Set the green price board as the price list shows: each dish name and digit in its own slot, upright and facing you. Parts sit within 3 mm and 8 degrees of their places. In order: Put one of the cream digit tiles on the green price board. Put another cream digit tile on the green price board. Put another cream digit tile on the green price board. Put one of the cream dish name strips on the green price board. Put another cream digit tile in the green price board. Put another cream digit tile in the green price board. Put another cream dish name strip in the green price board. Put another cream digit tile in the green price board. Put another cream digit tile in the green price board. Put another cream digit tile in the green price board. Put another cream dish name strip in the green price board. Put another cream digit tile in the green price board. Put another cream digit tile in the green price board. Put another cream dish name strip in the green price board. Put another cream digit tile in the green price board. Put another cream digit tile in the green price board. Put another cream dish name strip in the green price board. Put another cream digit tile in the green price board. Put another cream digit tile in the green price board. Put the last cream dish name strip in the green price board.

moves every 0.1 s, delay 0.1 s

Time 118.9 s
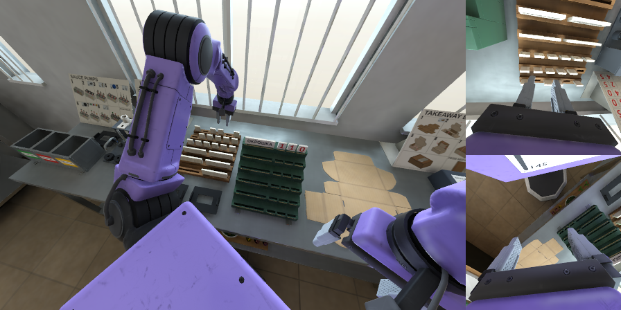C552 R546583255500600500427500568094e607538199 L482626400488599511403486519034e475526325 E543551

L451519538512449496500
L451519538513449496500
L451520538513449495500
L452522537514450494500
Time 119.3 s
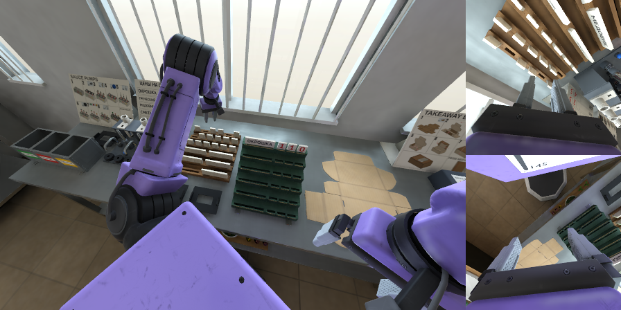C552 R546583255500600500427500568094e607538199 L463633414484597516412493453034e475537333 E543551

L454524535514453494500
L459527531513458495500
L466531526511466495500
L475533519509475496500
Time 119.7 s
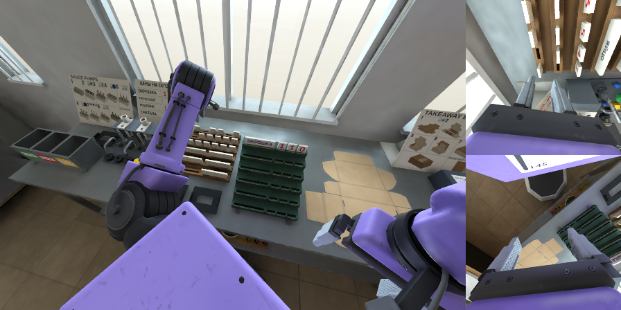C552 R546583255500600500427500568094e607538199 L446641427479596521455509411034e472552342 E543551

L485534511506485498500
L493530505503492499500
L498522502
L499513500
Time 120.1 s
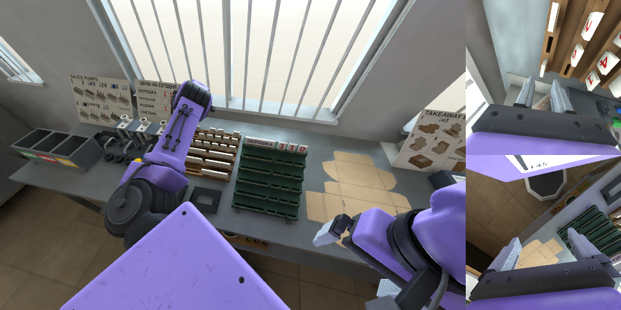C552 R546583255500600500427500568094e607538198 L440652432477595523478518404034e468565346 E543551

L500506500
hold
L500501500
hold
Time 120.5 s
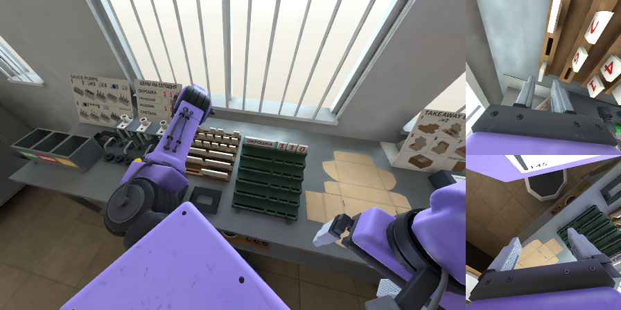C552 R546583255500600500427500568094e607538199 L439657433477595523480518404034e467568347 E543551

hold
hold
L501504501
L501510502
